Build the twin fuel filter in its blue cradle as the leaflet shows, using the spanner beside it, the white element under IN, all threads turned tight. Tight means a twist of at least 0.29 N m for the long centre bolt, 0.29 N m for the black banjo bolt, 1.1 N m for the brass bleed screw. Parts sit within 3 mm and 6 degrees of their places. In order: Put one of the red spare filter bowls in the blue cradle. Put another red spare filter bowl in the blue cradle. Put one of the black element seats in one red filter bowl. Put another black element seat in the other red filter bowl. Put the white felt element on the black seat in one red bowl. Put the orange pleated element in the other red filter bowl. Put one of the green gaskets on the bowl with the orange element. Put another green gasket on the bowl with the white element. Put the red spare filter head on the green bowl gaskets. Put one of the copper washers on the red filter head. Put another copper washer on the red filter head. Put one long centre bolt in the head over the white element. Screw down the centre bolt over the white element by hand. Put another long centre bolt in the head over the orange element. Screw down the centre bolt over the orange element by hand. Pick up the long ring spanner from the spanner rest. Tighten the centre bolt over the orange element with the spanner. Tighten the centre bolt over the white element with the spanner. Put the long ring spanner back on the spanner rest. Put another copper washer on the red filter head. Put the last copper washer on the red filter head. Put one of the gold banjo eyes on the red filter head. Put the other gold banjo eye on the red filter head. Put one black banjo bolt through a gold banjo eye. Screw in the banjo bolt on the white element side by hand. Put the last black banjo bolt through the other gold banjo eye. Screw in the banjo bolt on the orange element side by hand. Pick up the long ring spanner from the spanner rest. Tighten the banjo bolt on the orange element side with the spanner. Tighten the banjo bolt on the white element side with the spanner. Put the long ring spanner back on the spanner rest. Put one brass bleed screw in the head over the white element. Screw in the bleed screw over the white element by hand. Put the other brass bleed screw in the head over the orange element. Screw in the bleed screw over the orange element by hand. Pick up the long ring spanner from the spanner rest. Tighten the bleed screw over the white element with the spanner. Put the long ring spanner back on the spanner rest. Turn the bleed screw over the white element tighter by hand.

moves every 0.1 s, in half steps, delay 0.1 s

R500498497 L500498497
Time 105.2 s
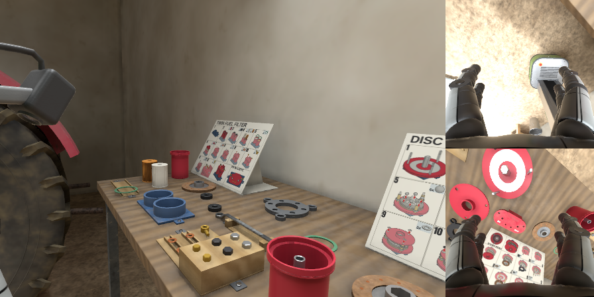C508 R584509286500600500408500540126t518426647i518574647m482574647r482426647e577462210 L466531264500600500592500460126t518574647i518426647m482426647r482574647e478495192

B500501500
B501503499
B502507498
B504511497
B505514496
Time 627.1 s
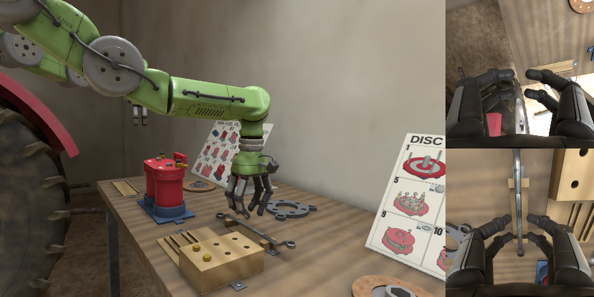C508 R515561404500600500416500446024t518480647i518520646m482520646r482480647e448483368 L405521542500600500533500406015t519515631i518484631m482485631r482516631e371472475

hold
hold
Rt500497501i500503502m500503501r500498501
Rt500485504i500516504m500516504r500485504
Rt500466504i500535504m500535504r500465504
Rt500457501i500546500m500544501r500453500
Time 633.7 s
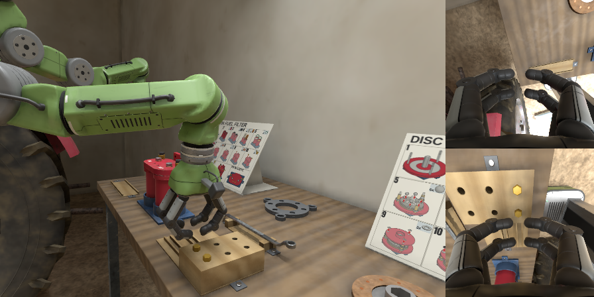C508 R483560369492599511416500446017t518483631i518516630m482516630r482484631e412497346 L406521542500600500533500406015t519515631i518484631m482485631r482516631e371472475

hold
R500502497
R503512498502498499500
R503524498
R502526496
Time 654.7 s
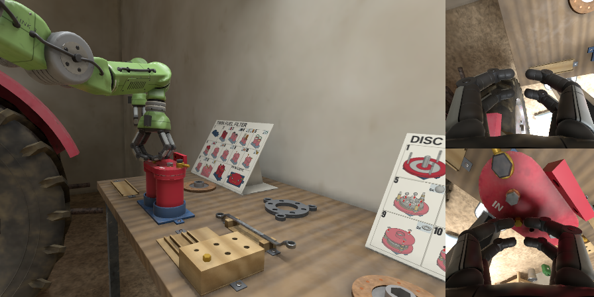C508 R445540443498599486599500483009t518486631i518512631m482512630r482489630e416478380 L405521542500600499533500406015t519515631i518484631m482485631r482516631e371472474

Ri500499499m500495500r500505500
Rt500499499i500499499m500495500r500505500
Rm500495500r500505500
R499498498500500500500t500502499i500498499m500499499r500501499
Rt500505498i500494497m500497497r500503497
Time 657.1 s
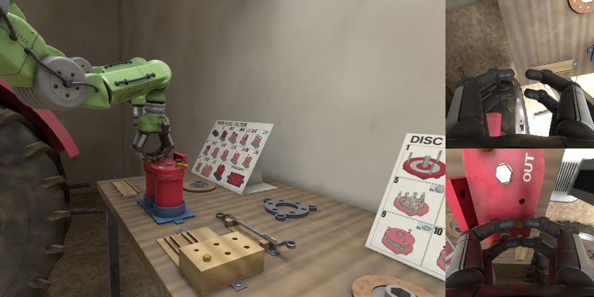C508 R444540450494599512410500456007t519489630i518512631m482506629r482494629e415491374 L406521542500600500533500406015t519515631i518484631m482485631r482516631e371472475

R517498510502618499500
R519498506502618499500
R520500503502620499500
R519500498500620500500
R516500495499620498500
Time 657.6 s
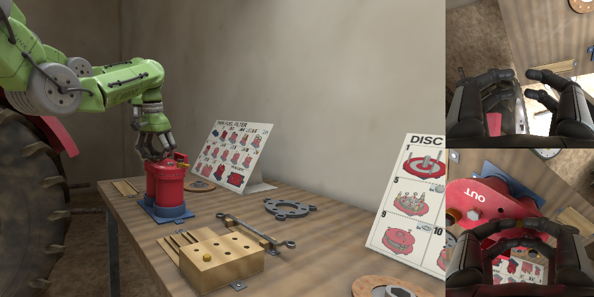C508 R448540450508599511419499559008t519488629i518511630m482506629r482494629e414494374 L405521542500600500533500406015t519515631i518484631m482485631r482516631e371472475

R516500491499620498500
R513500488500620497500
R511500484502620499500
R507502482502620499500
R503502480499620498500
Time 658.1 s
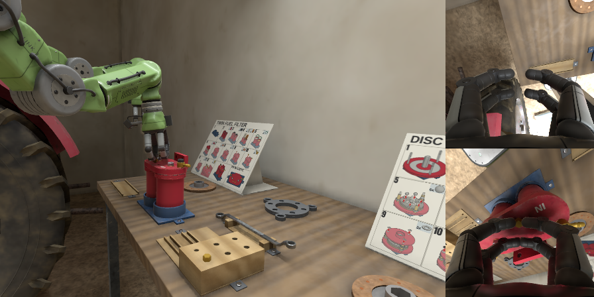C508 R450540447513599499515499599008t519487630i518511630m482506629r482494629e414493377 L405521542500600499533500406015t519515631i518484631m482485631r482516631e371472475

R500502480499612498500t500504499i500491495m500494497r500506497
R502500486499572498500t500502499i500497498m500498499r500502499
R504500492500528500500t500500499i500501500m500501500r500499500
R506500495t500499499i500502500
Ri500503501m500502500r500498500
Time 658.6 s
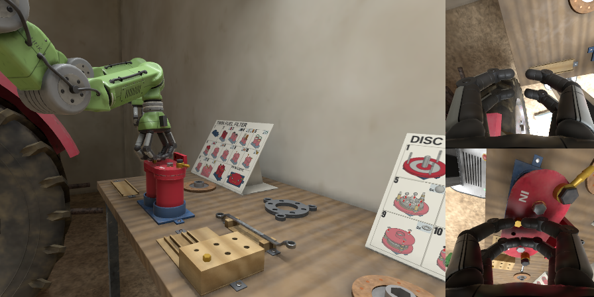C508 R449540445510599491564500577009t519485630i518511630m482507630r482493630e415493379 L406521542500600499533500406015t519515631i518484631m482485631r482516631e371472474

Rt500498500i500504501m500502500r500498500
Ri500503500m500502500r500498500
Rm500502500r500498500
Rt500499500
hold
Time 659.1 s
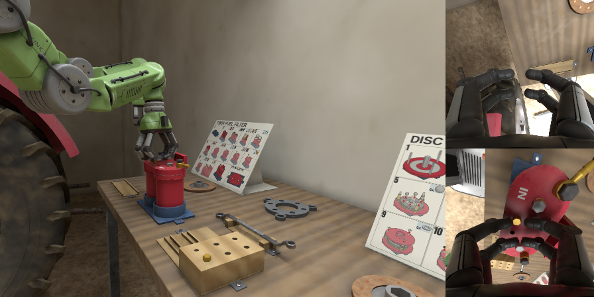C508 R450540445511599491564500577015t519483630i518514630m482510630r482491630e415493379 L406521542500600499533500406015t519515631i518484631m482485631r482516631e371472475

hold
hold
R502498503500452500500
R504498509500404500500
R502498513502382499500t500501500m500504500r500496500
R500500513502380499500t500503500
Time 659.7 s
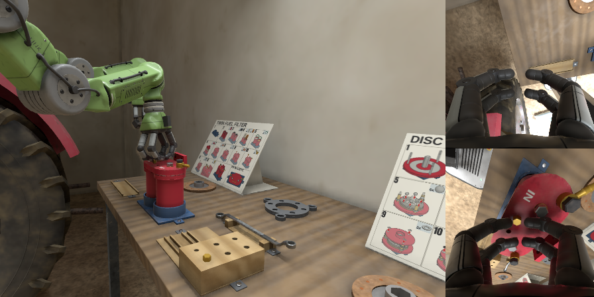C508 R451540446513599497524500597016t519482630i518514630m482510630r482490630e414493377 L406521542500600499533500406015t519515631i518484631m482485631r482516631e371472474

R497500512500380500500
R494500512500380500500t500502501
R491498512500380500500
R489498508502380499500
R486498505500382500500r500499500
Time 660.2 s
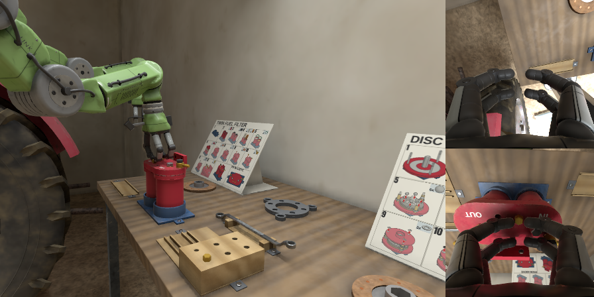C508 R449540451509599510425500566013t519485630i518514630m482514630r482486630e414494374 L406521542500600499533500406015t519515631i518484631m482485631r482516631e371472475

R484500502500380500500
R484498499500380500500
R484498495500380500500
R484498492500382500500i500500501
R486500488501380502500
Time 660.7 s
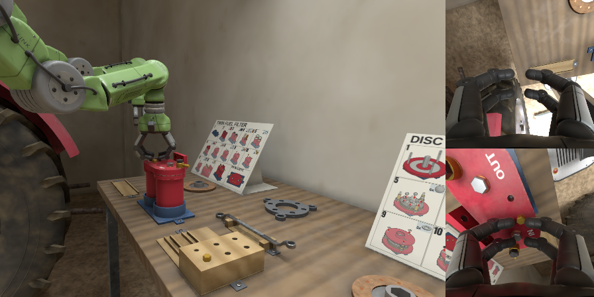C508 R445540451496599513407500464014t519485631i518515630m482514630r482486630e415491375 L405521542500600499533500406015t519515631i518484631m482485631r482516631e371472474

R489500486501380502500
R491500484500380500500i500498500
R494498482500380500500
R496498481500380500500i500498499
R501498482500380500500
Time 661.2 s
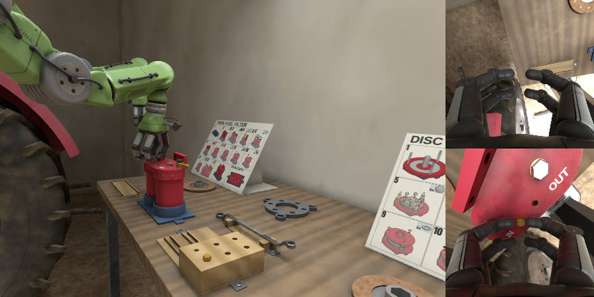C508 R442540448486599501488500401014t519485631i518516632m482514630r482485630e417486378 L406521542500600500533500406015t519515631i518484631m482485631r482516631e371472475

R504500482500380500500
R507500482500380500500
R508498484500380500500m500501501
R512498486500380500500r500500501
R513498490500388500500t500503500i500497500m500498501r500502501
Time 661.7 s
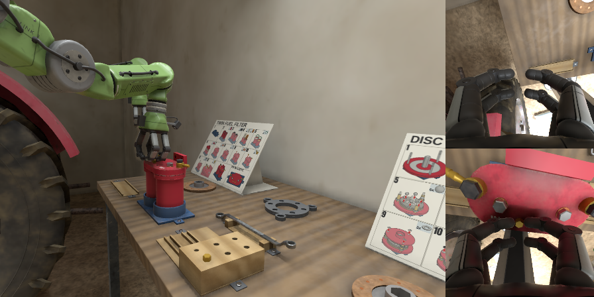C508 R444540444492599488583500444013t519485630i518514631m482514630r482485630e417480380 L406521542500600499533500406015t519515631i518484631m482485631r482516631e371472474

R510498493500428500500t500505500i500495500m500495500r500504500
R504498495500472500500t499500500i500495500r500505500
Rt500499500i500495500m500495500r500505500
Rt500499499i500500499m500495500r500505500
Rm500495500r500505500
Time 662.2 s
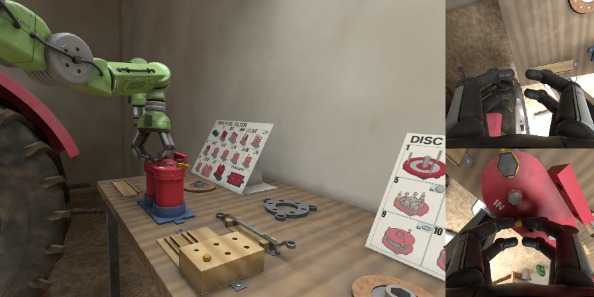C508 R446540443498599486599500484009t518485631i518510631m482509631r482490631e416479380 L405521542500600499533500406015t519515631i518484631m482485631r482516631e371472474

Rt500501499i500499499m500499499r500501499
Rt500504498i500494498m500497497r500503497
Rt500505498i500493498m500496497r500504497
Ri500493497
Rt500505498i500492496m500496498r500504498
Rm500495497r500505497
Rt500506497i500491495m500494497r500506497
R498502497500508500500t500507497i500490494m500494496
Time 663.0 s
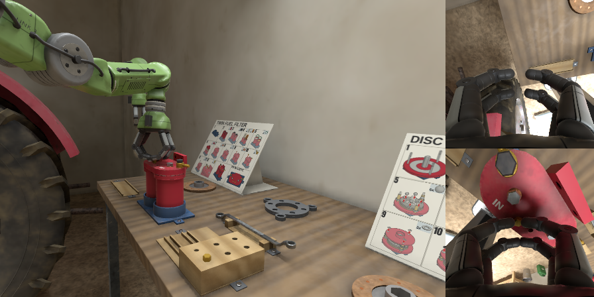C508 R446540443498599486599500483008t518486630i518510631m482506629r482494629e416479380 L406521542500600499533500406015t519515631i518484631m482485631r482516631e371472474

R493502500500548500500i500489494m500493496r500507496
R487502502500592500500
R486502505500616500500i500488493m500492495r500508495
R487502510501622502500
R490500513501620502500
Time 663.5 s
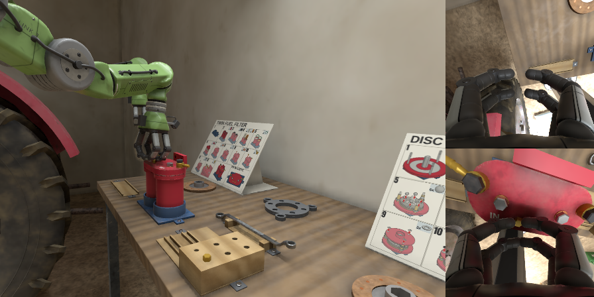C508 R443540444489599492559500419008t518486630i518510631m482506629r482494629e417483379 L406521542500600500533500406015t519515631i518484631m482485631r482516631e371472475

R491500514500620500500
R495500516500622500500
R499500518501622502500
R503500518501620502500
R506500518500620500500
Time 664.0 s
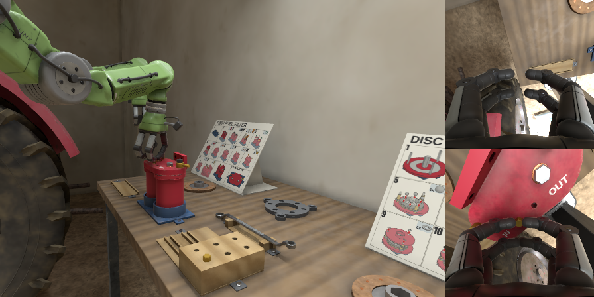C508 R442540448488599506456500410008t518487630i518511631m482506629r482494629e416489376 L406521542500600500533500406015t519515631i518484631m482485631r482516631e371472475

R510500517500620500500
R514500515502620499500
R516500511502620499500
R519502508502620499500
R519502506502620499500
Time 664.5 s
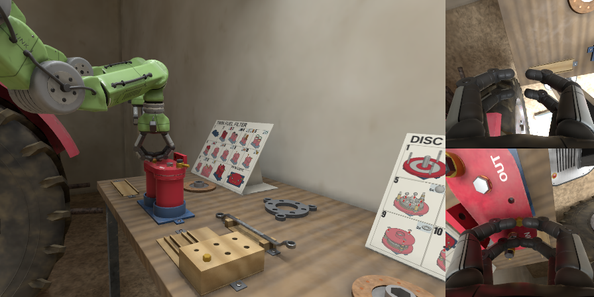C508 R446540451500599513400500497007t519488630i518512631m482506629r482494629e414493374 L405521542500600500533500406015t519515631i518484631m482485631r482516631e371472475

R520502500502620499500
R519500496502622499500t500504499i500486492
R517502492502622499500
R514502489502620499500
R512502486502620499500
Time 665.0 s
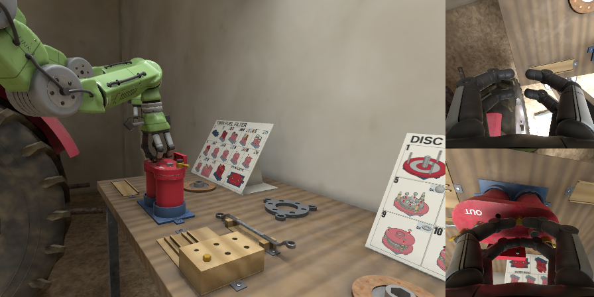C508 R449540449512599507451500587007t519487630i518511631m482506629r482494629e413494375 L405521542500600500533500406015t519515631i518484631m482485631r482516631e371472475

R510502483502622499500
R507502482500622500500
R501502482500620500500
R498502484499614498500t500504499i500490494m500494497r500506497
R499502488499574498500t500502499i500497498m500498499r500502499
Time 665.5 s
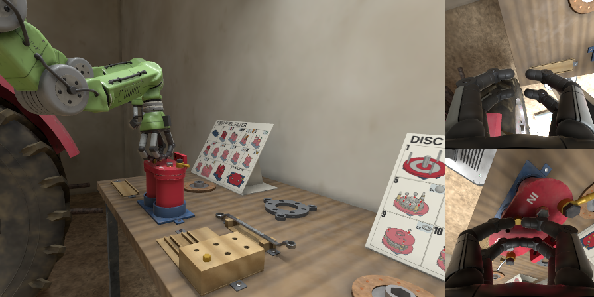C508 R450540445511599493553500585007t519486630i518510631m482506629r482494629e415493379 L405521542500600500533500406015t519515631i518484631m482485631r482516631e371472475

Rt500500499i500501500m500501500r500499500
R502502496502506499500t500499500i500502500
Rt500498501i500503501m500502500r500498500
Rt500497501i500504501m500502500r500498500
Rm500502500r500498500
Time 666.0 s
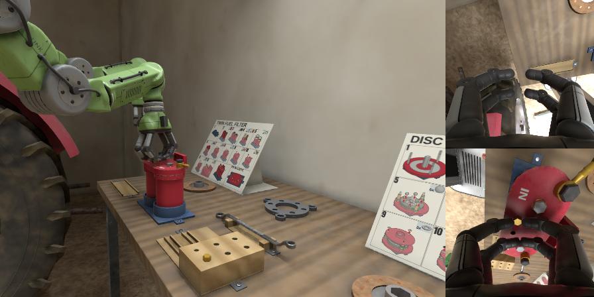C508 R450540444511599492564500577012t519484630i518512631m482508630r482492629e415493379 L406521542500600499533500406015t519515631i518484631m482485631r482516631e371472475

Rt500498500i500502500
hold
hold
R499498498500492500500t500502500i500501499m500505500r500496500
R502498503500454500500t500503501i500501500m500505501r500495501
R504500509500412500500
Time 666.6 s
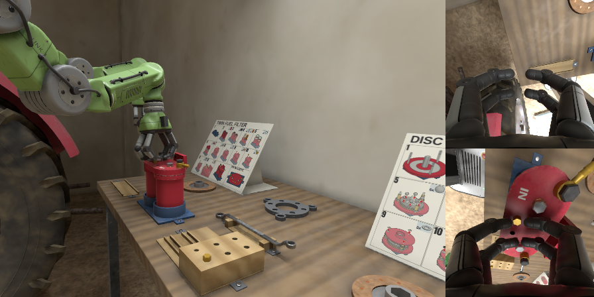C508 R450540445511599492559500581015t519483630i518514630m482511630r482489629e414493379 L406521542500600499533500406015t519515631i518484631m482485631r482516631e371472474

R504500512500390500500
R500500513500384500500
R498500514500384500500t500502499
R495500514500386500500
R493500510500386500500
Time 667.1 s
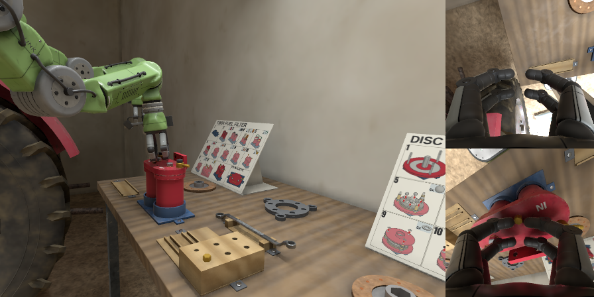C508 R450540449513599505464500593013t519485631i518514631m482514630r482486630e414494376 L406521542500600500533500406015t519515631i518484631m482485631r482516631e371472475

R489498508502384499500
R486500505502384499500
R485498504500386500500m500501500
R484500499500386500500t500499500
R483498498501384502500
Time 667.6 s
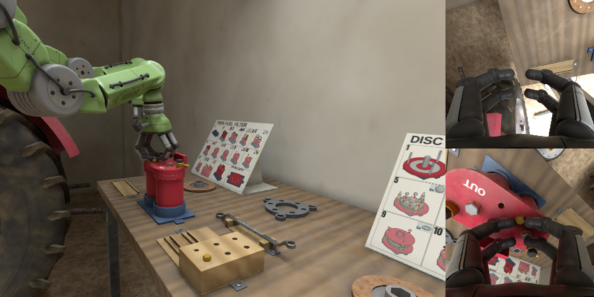C508 R447540452503599513401501516013t519486630i518515631m482514630r482486630e414493374 L405521542500600500533500406015t519515631i518484631m482485631r482516631e371472474

R484498495500386500500
R486498491500386500500i500499499
R488498487500384500500
R491500484500384500500
R492500483500384500500
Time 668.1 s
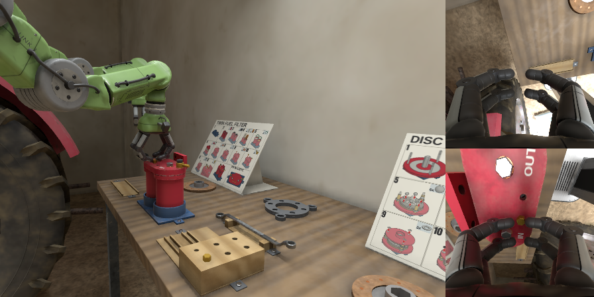C508 R443540450490599509437500422014t519485630i518515631m482515630r482486630e416490376 L406521542500600499533500406015t519515631i518484631m482485631r482516631e371472475

R494498482500384500500e508470514
R498498481500386500500
R500500483500394500500t500503501m500497500r500502500
R500500487500430500500t500505500i500501500m500495500r500505500
hold
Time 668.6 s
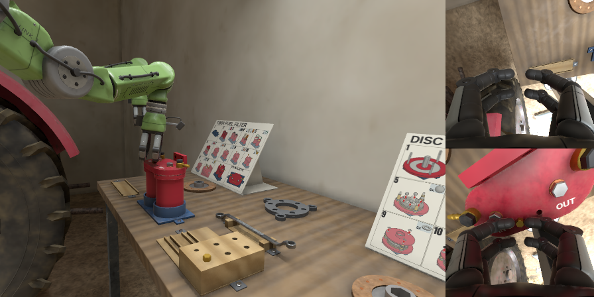C508 R442540446487599496530500405012t519487630i518515630m482514630r482486630e417484379 L406521542500600500533500406015t519515631i518484631m482485631r482516631e371472474

Rt500499500m500495500r500505500
Rm500495500r500505500
Rm500495500r500505500
Rm500499500r500501500
Rt500502499i500496499m500498498r500502498
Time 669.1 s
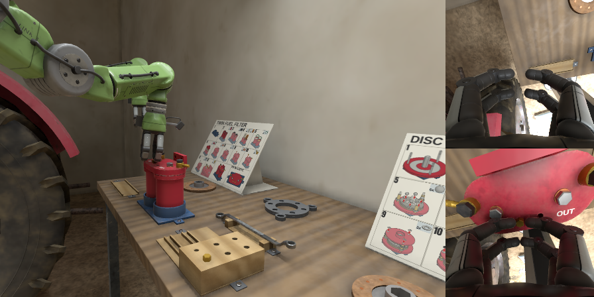C508 R442541446488599495535500406013t519487630i518516630m482507631r482493631e417484379 L406521542500600500533500406015t519515631i518484631m482485631r482516631e371472474

Rt500505498i500493497m500495496r500505496
Rt500506497i500492496m500493495r500507495
Rt500503499i500497499m500497498r500503498
Rt500503499i500496499m500496499r500504499
Ri500496498m500496498r500504498
hold
Ri500496498m500496498r500504498
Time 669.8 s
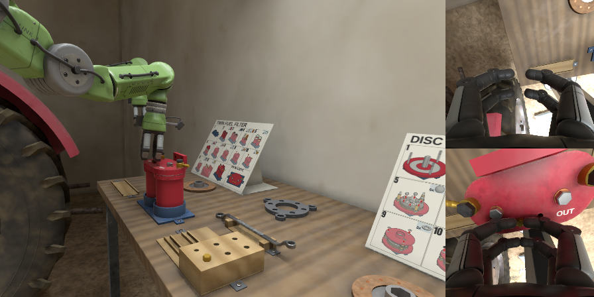C508 R442540446488599495535500406008t519489630i518513630m482506630r482494630e417484379 L406521542500600499533500406015t519515631i518484631m482485631r482516631e371472474

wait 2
R498500504501546502500
R497500510501594502500
R500500513500616500500
R501500514500616500500t500504498i500494497m500494497r500505497
R505500514500616500500i500493497m500493497r500507497
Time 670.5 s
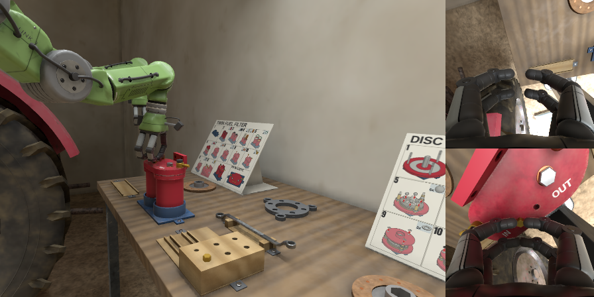C508 R442540449488599505462500407008t519489630i518514630m482506630r482494630e416488376 L406521542500600500533500406015t519515631i518484631m482485631r482516631e371472474

R507500512501616502500t500505498i500491496m500493496r500507496
R510500513500618500500
R513500510500618500500i500489495m500491495r500509495
R513500508502618499500
R515500506502616499500
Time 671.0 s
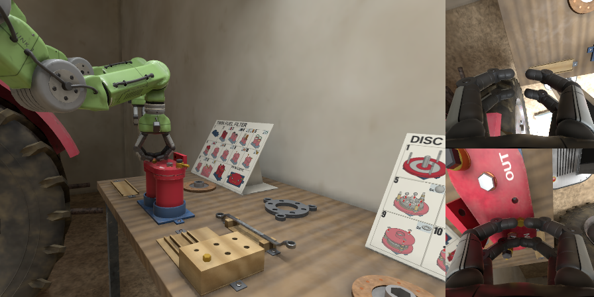C508 R446540451498599513401500488008t519490630i518514630m482506630r482494630e414492374 L406521542500600500533500406015t519515631i518484631m482485631r482516631e371472475

R517500502502616499500
R517500500502616499500
R515500496502618499500
R514502492500618500500
R512502489500616500500
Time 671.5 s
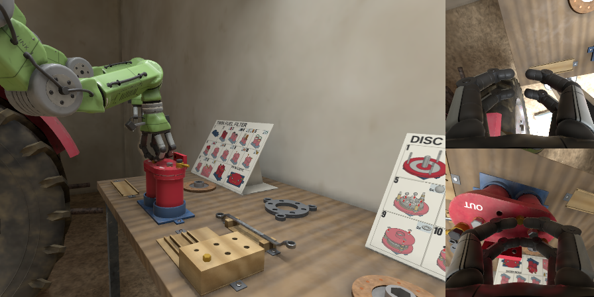C508 R449540449511599508440500580008t519489630i518513630m482506630r482494630e413494375 L405521542500600500533500406015t519515631i518484631m482485631r482516631e371472475

R510502487500616500500t500507497
R506502485500618497500
R505502486500610497500
R504502492500572500500
hold
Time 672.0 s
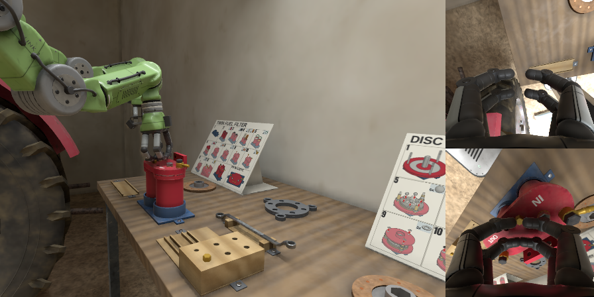C508 R450540446513599496528500596007t519488630i518512630m482506630r482494630e414493378 L405521542500600500533500406015t519515631i518484631m482485631r482516631e371472475

hold
hold
R506502501500500497500t500504499i500496498m500495498r500505498
Rt500499500i500499500m500499500r500501500
Ri500501500m500501500r500499500
Rt500498500i500502500m500502500r500498500
